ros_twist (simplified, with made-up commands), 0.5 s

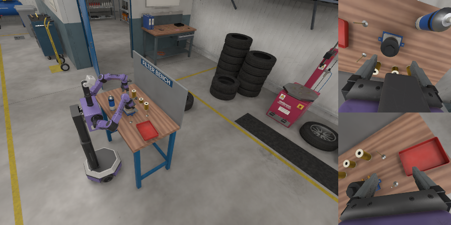R 483 -241 1284, 53 1 -85, -15 -98 -11, 94. L 464 43 1306, 0 0 -100, -19 98 0, 94. Base. Camera -13 -1639 2517, 43 62 -66, 86 -50 9

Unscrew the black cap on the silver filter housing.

right_twist: {linear: {x: -0.001, y: 0.007, z: -0.008}, angular: {x: -0.11, y: -0.04, z: 0.16}}
right_gripper: {position: 0.094}
left_twist: {linear: {x: 0.028, y: -0.025, z: -0.095}, angular: {x: 0.00, y: 0.00, z: -1.54}}
left_gripper: {position: 0.094}
cmd_vel: {linear: {x: 0.000, y: 0.000}, angular: {z: 0.000}}
